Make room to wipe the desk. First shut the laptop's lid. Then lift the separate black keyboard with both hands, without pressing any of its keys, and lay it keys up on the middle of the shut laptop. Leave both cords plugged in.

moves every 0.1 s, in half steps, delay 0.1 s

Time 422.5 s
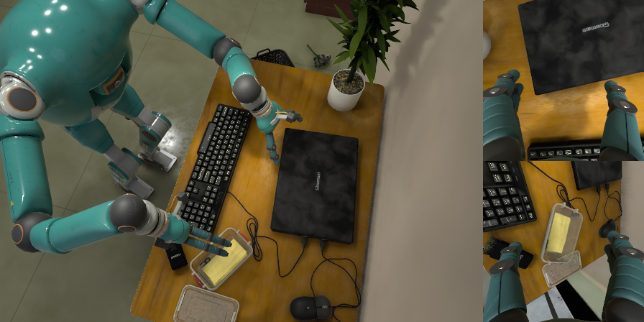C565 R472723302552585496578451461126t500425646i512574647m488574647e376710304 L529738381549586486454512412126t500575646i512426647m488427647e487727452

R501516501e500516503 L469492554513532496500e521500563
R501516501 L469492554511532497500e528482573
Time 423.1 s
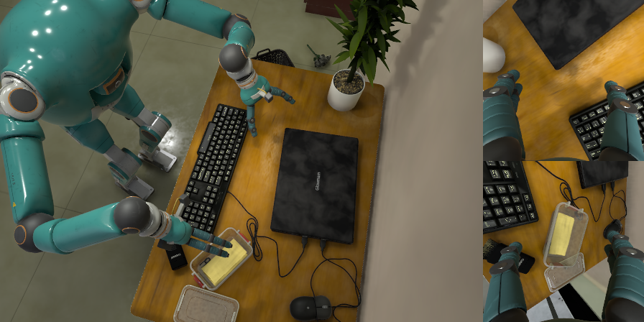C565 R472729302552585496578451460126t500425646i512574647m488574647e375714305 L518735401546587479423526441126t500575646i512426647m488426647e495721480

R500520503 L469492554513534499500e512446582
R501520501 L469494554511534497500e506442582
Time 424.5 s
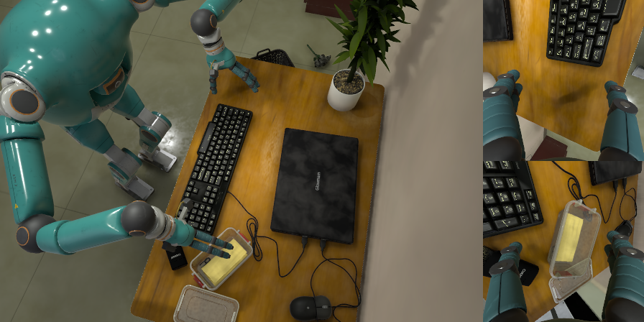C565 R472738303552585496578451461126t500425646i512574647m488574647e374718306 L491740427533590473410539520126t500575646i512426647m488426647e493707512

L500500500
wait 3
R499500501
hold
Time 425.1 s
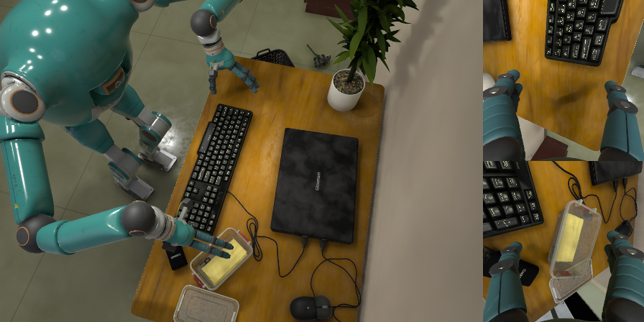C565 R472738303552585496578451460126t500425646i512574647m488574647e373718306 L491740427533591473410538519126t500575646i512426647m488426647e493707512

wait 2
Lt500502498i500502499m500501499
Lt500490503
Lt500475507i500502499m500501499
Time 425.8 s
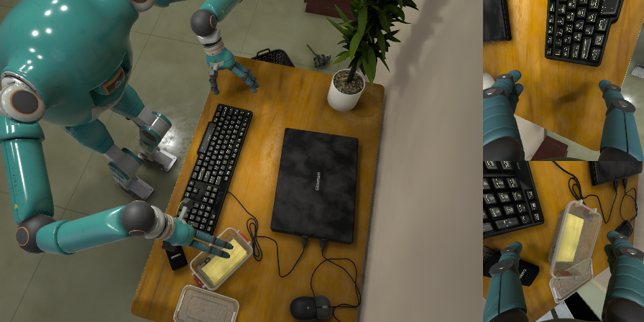C565 R472738303552585496578451460126t500425646i512574647m488574647e373718306 L491740427533591473410538519110t500556651i512430646m488428646e493707512

Lt500470501i500505501m500506501
Lt500471498
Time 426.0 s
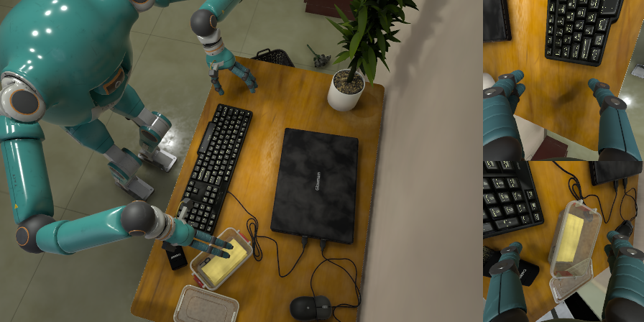C565 R472738303552585496578451460126t500425646i512574647m488574647e373718306 L491740427533591473410538519090t500540653i512434646m488432646e493707512

Lt500471495m500502500
Lt500471491
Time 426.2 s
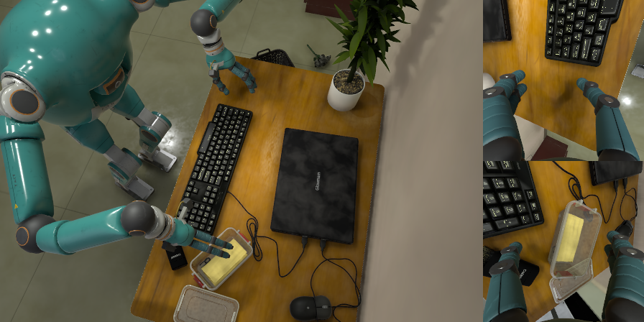C565 R472738303552585496578451460126t500425646i512574647m488574647e373718306 L491740427533591473410538519071t500522651i512434647m488434647e493707512

Lt500472488
Lt500473484
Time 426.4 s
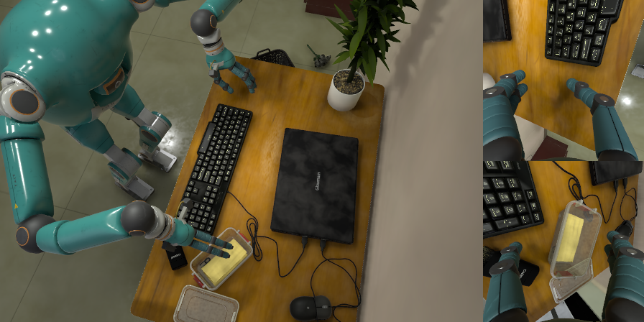C565 R472738303552585496578451460126t500425646i512574647m488574647e373718306 L491740427533591473410538519053t500504645i512434647m488435647e493707512

Lt500476482
L500502500t500481482
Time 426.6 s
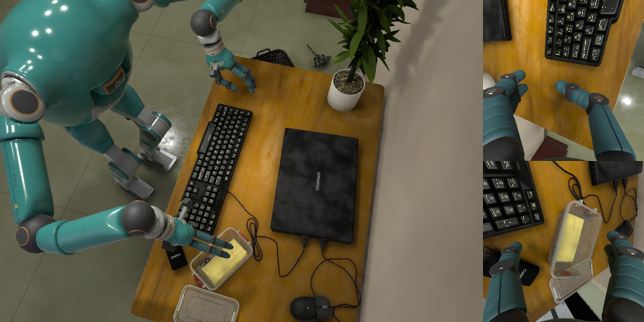C565 R472738303552585496578451460126t500425646i512574647m488574647e373718306 L491740427533591473410538519037t500489634i512434647m488434647e493707512

R500504500 L497510500t500487483
R500508500 L494520500t500493488
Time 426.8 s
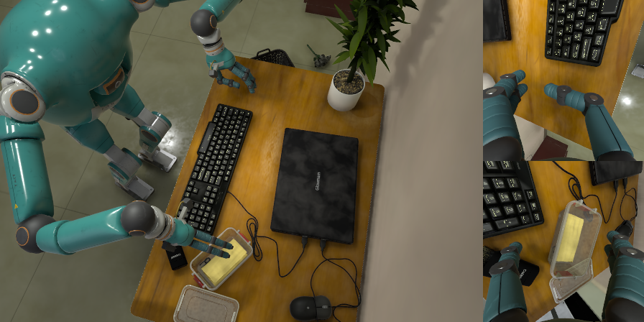C565 R472738303552585496578451460126t500425646i512574647m488574647e373718306 L491740427533591473410538519029t500480626i512434647m488434647e493707512

R501516501 L494532500500498500500
R500520503 L494540500t500499496
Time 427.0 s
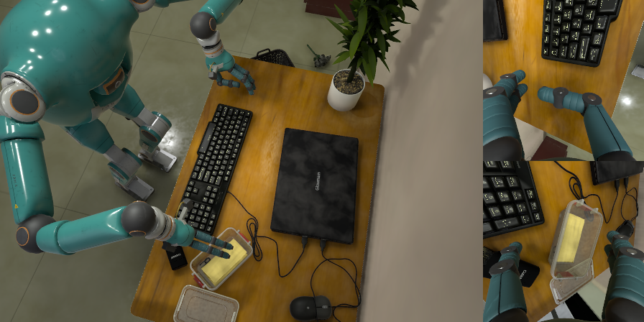C565 R472739303552585496578451460126t500425646i512574647m488574647e373719306 L490743427533591473410538519024t500476618i512434647m488434647e492709512

R500522503 L493542498499496501500t500500496
R503520503 L493542498t500500497
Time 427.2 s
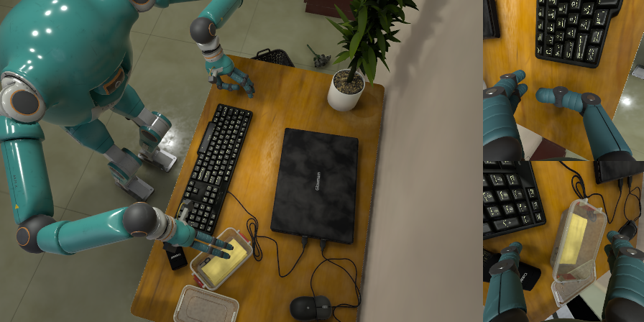C565 R472742304552585496578451460126t500425646i512574647m488574647e372720306 L489749427533591473409538517024t500475615i512434647m488434646e491712512

R501516501 L492544500500498500500t500500497
R501514501 L492542500t500501497
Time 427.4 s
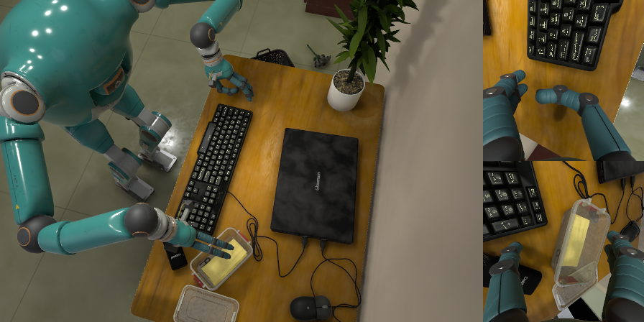C565 R472744304552585496578451460126t500425646i512574647m488574647e372721306 L489754427533591474409538517024t500476613i512435647m488434646e491715513

R500512503 L494534497500498500500
R500512503 L496528496t500501497
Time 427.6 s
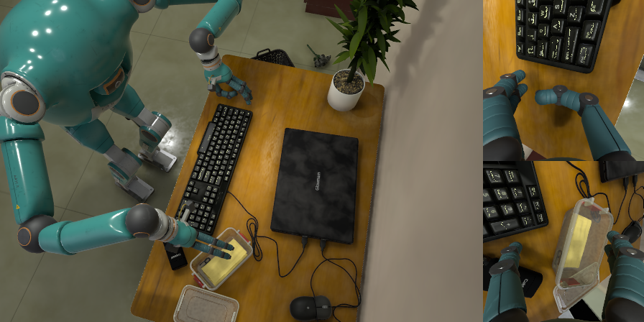C565 R472746304552585496578451460126t500425646i512574647m488574647e372722307 L488758426533591474409538516024t500476611i512435647m488434646e490718512

R500510500 L499524496t500500496
R500512500 L499518496
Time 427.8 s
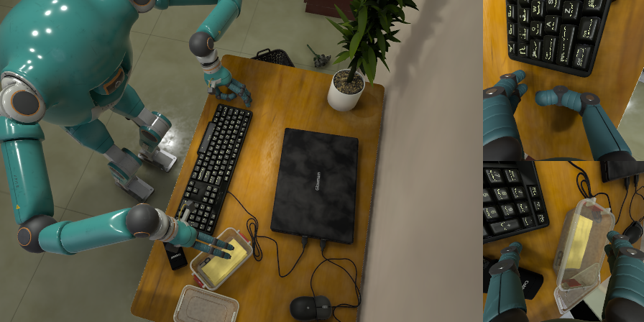C565 R472746304552585496578451461126t500425646i512574647m488574647e372722307 L488760426533591474409538516025t500476609i512435647m488434646e489720512

hold
L499504499
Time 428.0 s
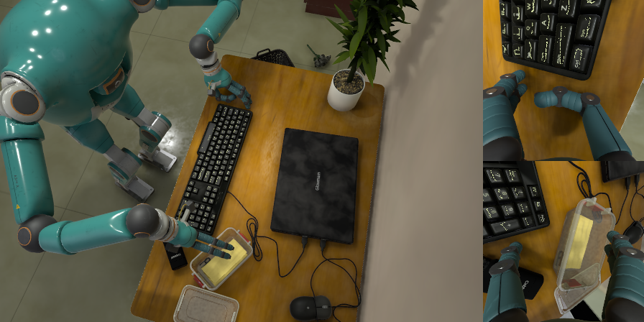C565 R472746304551586497578452460126t500426646i512574647m488574647e372722307 L488761426534590474409538516025t500476607i512435647m488433646e489721512

Lm500502501
Lt500500501m500503502
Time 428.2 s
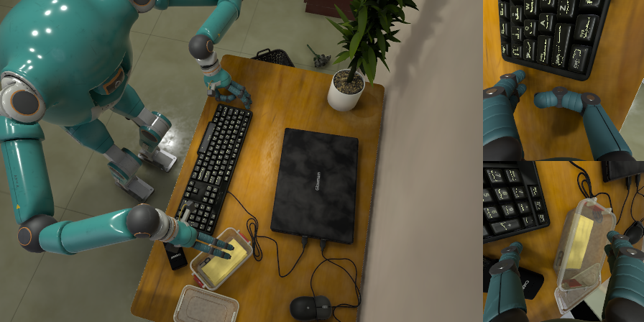C565 R472746304551586497578452460126t500426646i512574647m488574647e372722307 L487762426534590474409539516025t500476607i512435647m488432646e489721512

R501510501 Lt500500502m500505503
R503504509t500498499 L499498493t500500503m500507503
R505498517 L498494486t500499503m500509502e508498482
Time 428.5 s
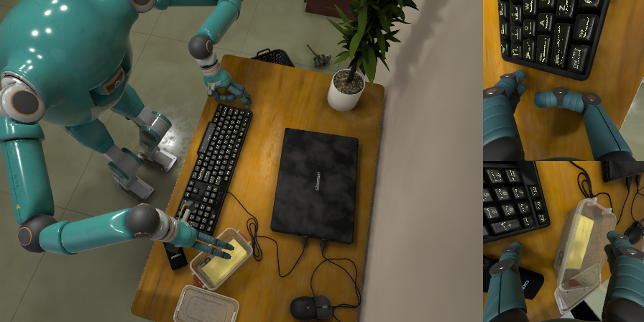C565 R472746305551586497578452460126t500426646i512574647m488574647e373722307 L487761426534590474409539516025t500476608i512435647m488433647e489721511

R508496520 L496496482t500499503m500509501
R508496520 L495500480m500505500
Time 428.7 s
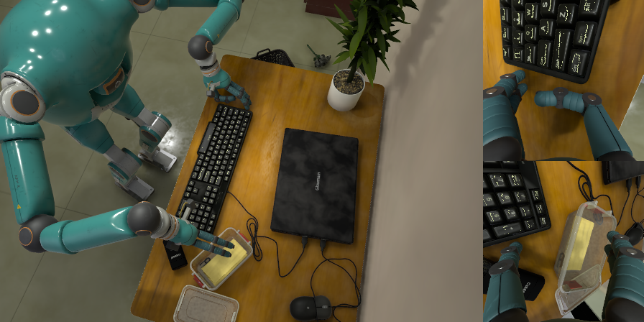C565 R473746307551586497578452461126t500424645i512574647m488574647e373722307 L487761424534590474409539516023t500476610i512435647m488437648e490721509

R507498521 L493502479t500500498m500502499
R508496526t500501501 L492498477t500501497i500501500m500498498
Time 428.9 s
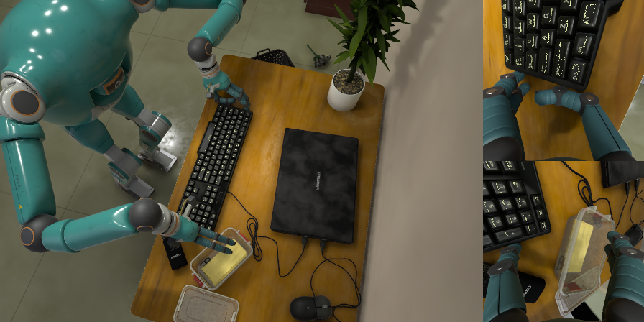C565 R473746308551586495578451462126t500424645i512574647m488574647e374722307 L487761423534591475409539515023t500475612i512432646m488438647e491722506

R509486524 L493488479t500502498i500505501m500496498
R509472521 L495474480t500505500i500508501m500493498
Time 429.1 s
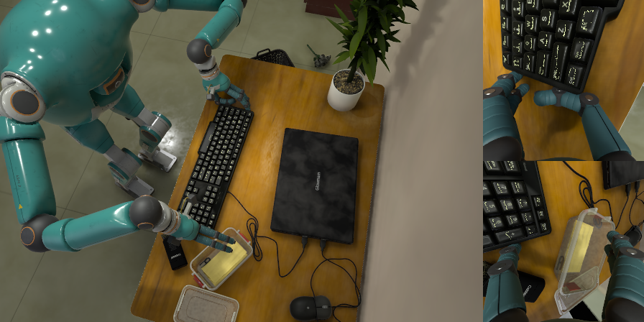C565 R473746308551586494579451463126t500424645i512574647m488574647e374722307 L487761422535591476409538513024t500475609i512431646m488437646e491723506

R512450519 L499452482t500506501i500511502m500496500
R515432519510508496500e530480502 L503434480t500506501i500513502m500499501
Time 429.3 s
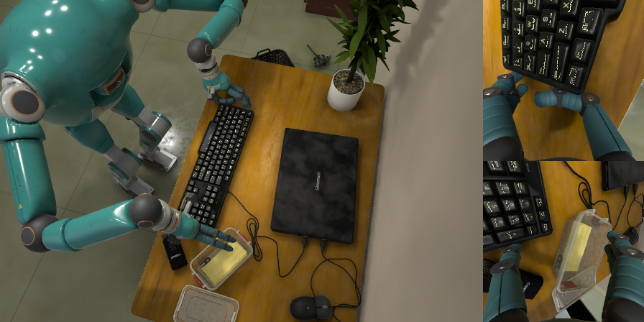C565 R474742308551586494580451465126t500425646i512574647m488574647e375719306 L487758422534591475408538513027t500477609i512433646m488433645e492720505

R524426516510510496500 L512426481t500504499i500512503m500502502
R532432516 L518430478t500500495i500510503
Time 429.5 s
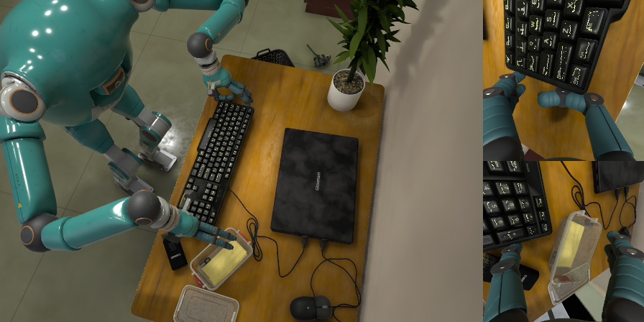C565 R474734308551586493580450466126t500425646i512574647m488574647e379716306 L489750421534591475408538512029t500481609i512437646m488432646e494716503

R538452517 L519452479
R539476515511506495500 L516476479
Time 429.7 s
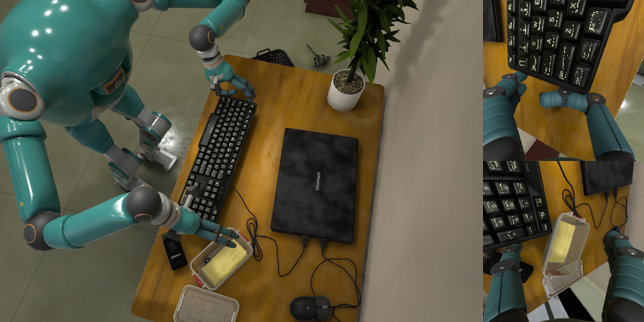C565 R477728307551586493580450465126t500425646i512574647m488574647e383712307 L492744421534591475408538512028t500481606i512438647m488433647e494714503

R529490519t500500499 L508488482
R516494520
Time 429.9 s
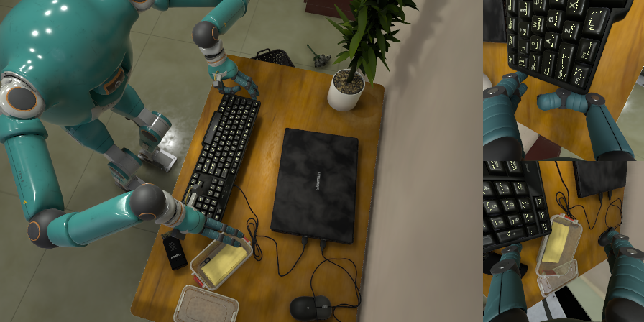C565 R480727307551586494580450466126t500425646i512574647m488574647e384712307 L493743420534591475408537512027t500480604i512437647m488434647e495713503

hold
hold
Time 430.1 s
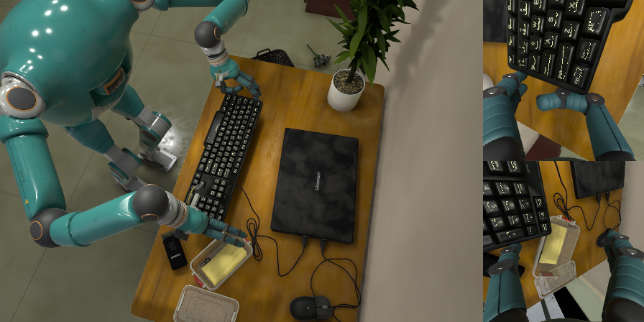C565 R481727307551586494580450466126t500424645i512574647m488574647e385712308 L494742420534591475408537512027t500480604i512437647m488434647e495713503

R522496518t500502501 L503498480
R536496515 L518498478500508497500
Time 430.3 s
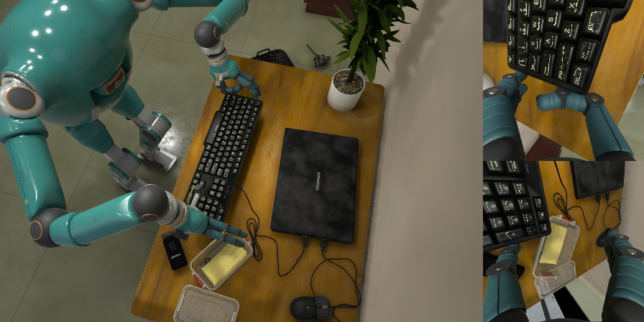C565 R481727307551586494580450466126t500423644i512574647m488574647e385712308 L494742420534591475408537512027t500480604i512437647m488434647e495713503

R555492511510510488500 L537498473
R569488509508510479500t500502501 L557496468
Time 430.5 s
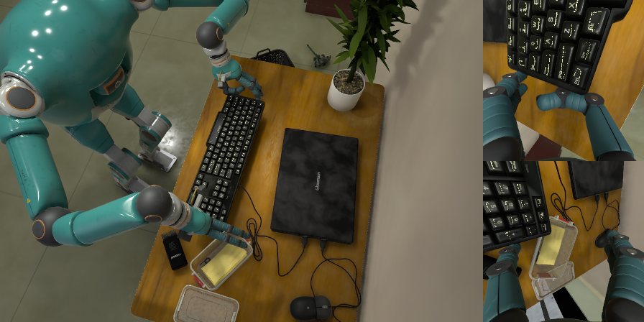C565 R485726306552585494579449466126t500424645i512574647m488574647e389711309 L498743419535591476408538512027t500480604i512437648m488434647e495713502

R585484508505512470500t500502501 L573496464
R596484505504512466500e543518528 L584496461499508499500e508490479
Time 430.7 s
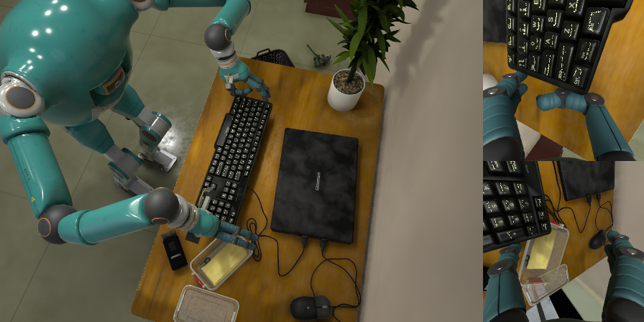C565 R492725304558581492575443467126t500424645i512574647m488574647e392711311 L506743417534591476408538511027t500480604i512437648m488434647e495713502

R600484507504512463500e547522532 L590496458
R600484507505512462500t500502501 L592494457499508499500
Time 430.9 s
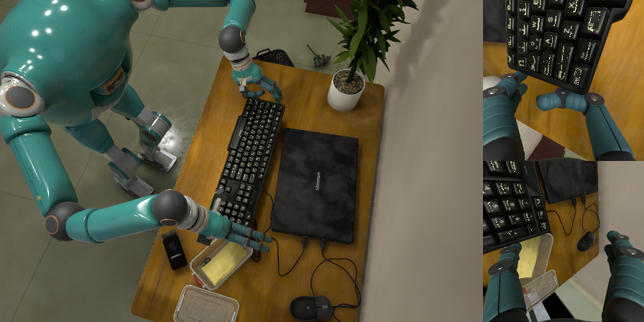C565 R502724301566574489568434468126t500425645i512574647m488574647e396713314 L517743415534591476408538510027t500480604i512437648m488434647e496711500

R599484508505512462500t500502501 L589496457
R597486510505510462500 L589498457
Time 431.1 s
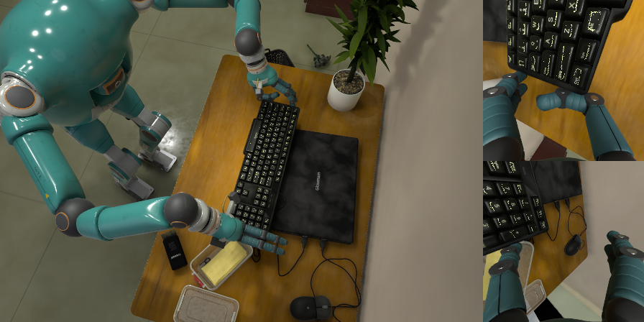C565 R509723300572567486561428468126t500425646i512574647m488574647e398713315 L525743413534591477408537510027t500480604i512437648m488434647e496711498

R597492512507510461500 L589502457499508496500
R597500512507510461500e550506541 L587506456
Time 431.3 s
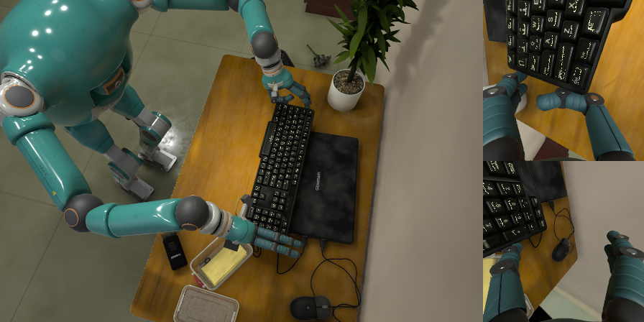C565 R518722298580558483552420470126t500426646i512574647m488574647e402714318 L536743411534591477408537509028t500480604i512437648m488434647e497711494

R594508512507508463500t500499500e551498545 L583512454
R586512515508508465500e554494548 L573518455
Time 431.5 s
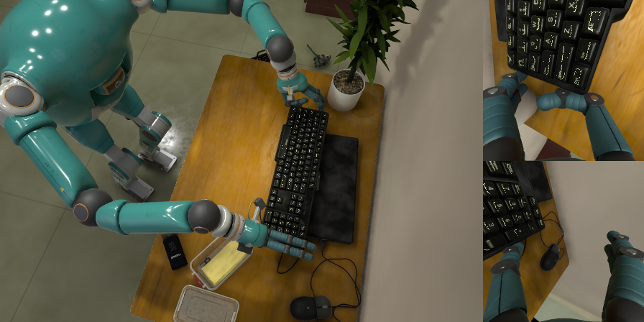C565 R530723295587545479539412472126t500427647i512574647m488574647e409714324 L549745408535591477408537508027t500480604i512437648m488434647e498711486

R563524520511506473500t500498499e540498539 L546528462499510499500
R540530525513504482500e528504529 L519534468
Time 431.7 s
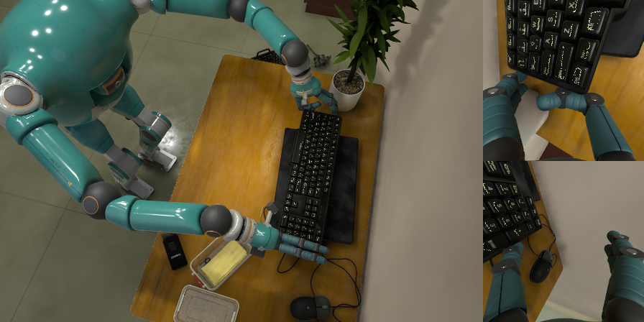C565 R537726293590536476530408473126t500427647i512574647m488574647e413713327 L558748406535591477407537508028t500480604i512437647m488434647e498711481

R525526529513502488500e518508522 L499528470
R518516530t500498499e511508517 L492516474499510496500
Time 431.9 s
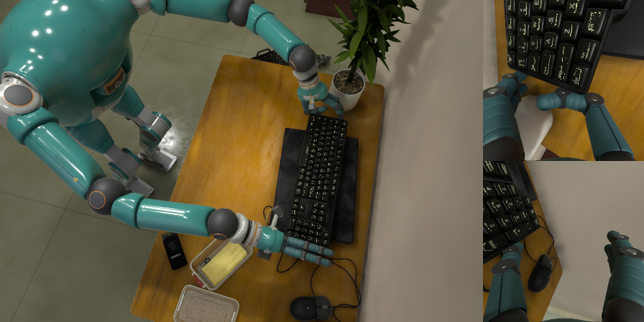C565 R539729293591534475527408473126t500426646i512574647m488574647e414713328 L560752406534591477407537508028t500480604i512437648m488434647e498712480

R514508523e511506514 L489508480500508497500
R512510516t500497498 L491506484500506500500
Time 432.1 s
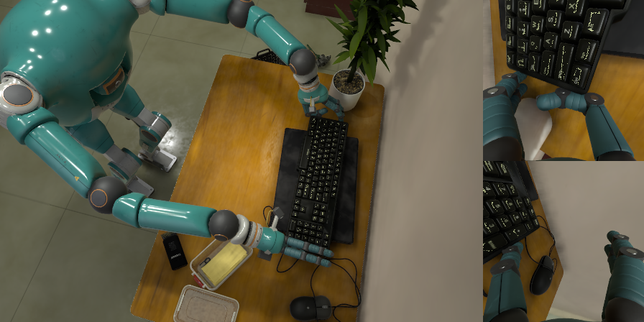C565 R539731293591532475526407474126t500427647i512574647m488574647e414714328 L560754406535591477408538508028t500480604i512437647m488434647e497713480

R514510515t500495498 L492504486500506500500
Rt500494497 Lt500495504i500497499
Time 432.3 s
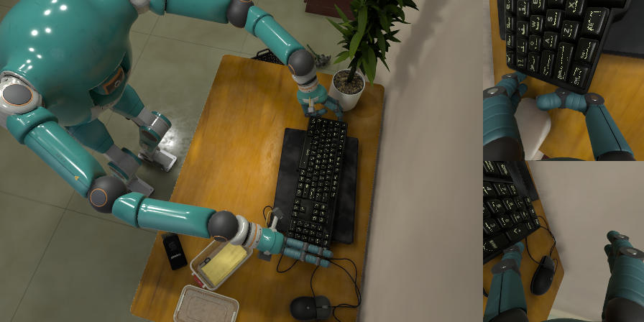C565 R539731293591532476526407473126t500428647i512574647m488574647e414713328 L560754406536590477408538507028t500480604i512437647m488434647e497714481

Rt500493497 Lt500493503i500495498
Rt500493496 Lt500492503i500494498
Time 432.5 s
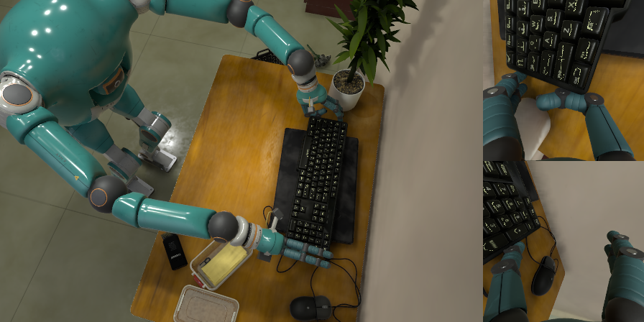C565 R539731293591533476526408472126t500429647i512574647m488574647e414713329 L560755406536590477408539507026t500478606i512434647m488434647e497714481

R511508514t500492496 L496500487t500496500i500498499
R506506500 L501496501500508500500t500502500i500502501
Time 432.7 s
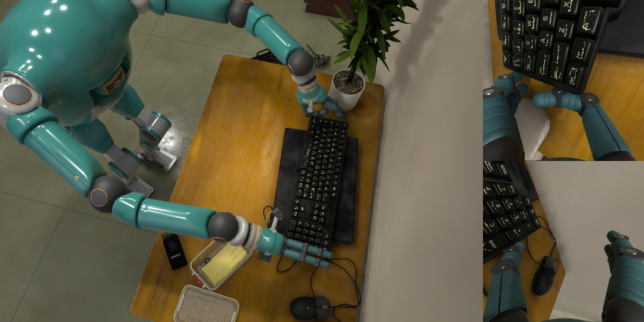C565 R539731293591533476526408471126t500428647i512574647m488574647e414713328 L559755406536591477408538508024t500473607i512430645m488434647e497714481

R498502486t500491496 L504494516500508500500t500506502m500499500
R491496479 L498488521501506499500t500507500i500502502m500497500
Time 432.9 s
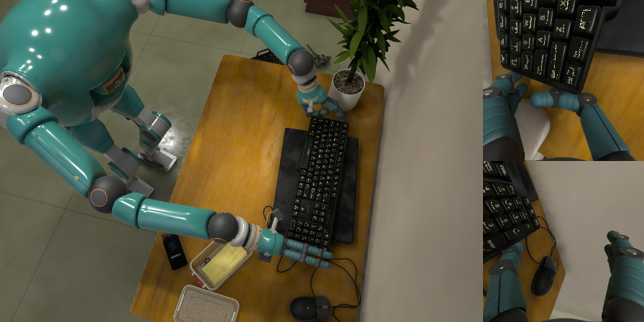C565 R539731292592532477525408470126t500426645i512574647m488574647e414713328 L560755407535591475408538510024t500474607i512430645m488434647e497714483

R482486478t500496499 L490480521t500511508i500497501m500494500
R473464487t500503502 L475462518t500531527i500494501m500494500
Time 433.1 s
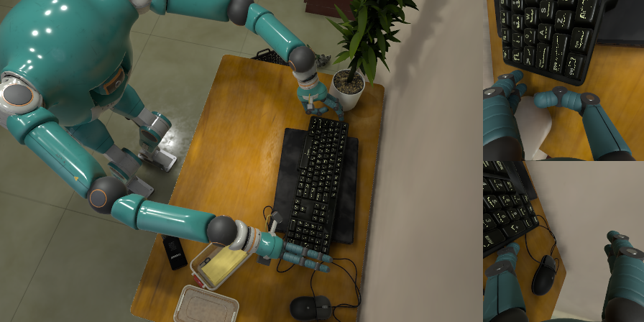C565 R538731290592532477524408469126t500421643i512574647m488574647e414713328 L560754408535590475408538511028t500477607i512432646m488433647e497713484

R463442491503500503500t500505503 L459448517t500546533
R444434496505500511500 L439442522t500557529i500498500m500498500
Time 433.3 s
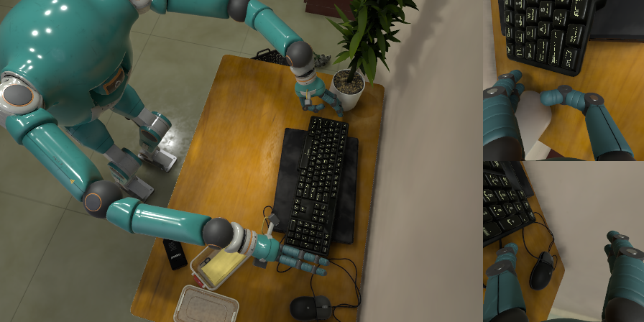C565 R535726288592532477524408468126t500421644i512574647m488574647e408712322 L556748411535590475409539512049t500493624i512426647m488427647e497711489

R424436501507500521500 L423442526t500558518e497476552
R414442505508500528500 L414444529t500552506e496472551
